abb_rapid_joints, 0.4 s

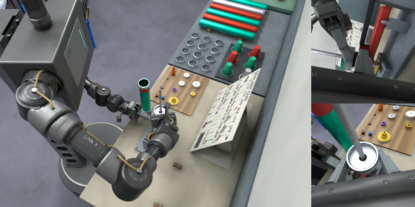R joints 70 35 -103 100 -26 15 -130, 448 -41 113, -14 80 -58, 98 18 1, 66. L joints -22 -7 -34 99 5 7 73, 400 -56 79, 90 -43 0, 0 0 -100, 0. Torso joints 722. Base. Camera 472 -693 1109, -4 58 -82, 100 4 -2
T_ROB_R: MoveAbsJ [70.0,35.3,-103.3,100.2,-25.8,15.1,-130.1], vmax, fine, tool0;
T_ROB_R: g_MoveTo 65.8;
T_ROB_L: MoveAbsJ [-21.6,-6.7,-34.0,98.9,5.0,7.5,73.4], vmax, fine, tool0;
T_ROB_L: g_MoveTo 0.0;
Set_torso [721.6];
Set_base [0.0,0.0,0.0];

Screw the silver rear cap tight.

T_ROB_R: MoveAbsJ [53.1,39.9,-97.6,122.8,-2.7,-40.1,-117.1], vmax, fine, tool0;
T_ROB_R: g_MoveTo 60.1;
T_ROB_L: MoveAbsJ [-21.7,-6.7,-34.0,99.3,5.0,7.1,73.4], vmax, fine, tool0;
Set_torso [720.2];
